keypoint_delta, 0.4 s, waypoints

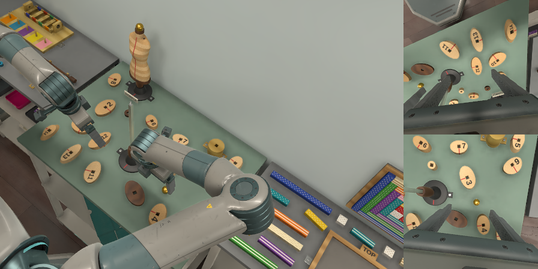R -5 1106 596, 11 98 15, 79 0 -62, 110. L -233 1063 739, 21 96 18, -65 0 76, 118. Base. Camera 1199, 10 81 58, 99 -13 0

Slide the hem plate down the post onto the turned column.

R549506474504504495414504422 L580557398550485525523485504 B500500500
